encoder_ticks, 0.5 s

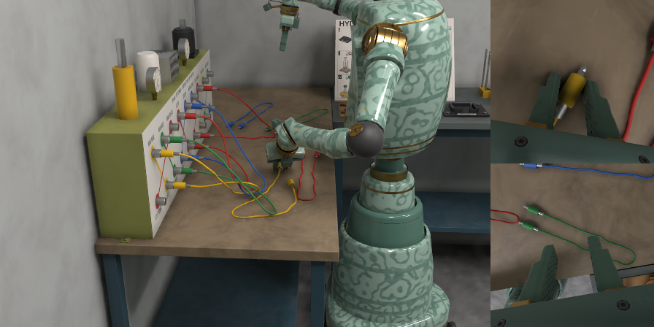R joints 98 77 -72 130 138 -122 95, 376 -330 1114, 17 1 -98, 0 -100 -1, 34. L joints 21 58 -49 120 82 -53 -20, 358 158 836, 18 -63 -76, -96 -27 -1, 26. Torso joints 347. Base. Camera 249 1916 1586, 12 -91 -39, -99 -11 -3
3165,2929,1232,3526,3614,660,3125,34,2288,2707,1491,3411,2982,1443,1825,26,347,0,0,2048

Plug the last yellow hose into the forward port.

3165,2928,1232,3525,3613,659,3125,34,2288,2705,1490,3408,2984,1443,1822,16,347,0,0,2048
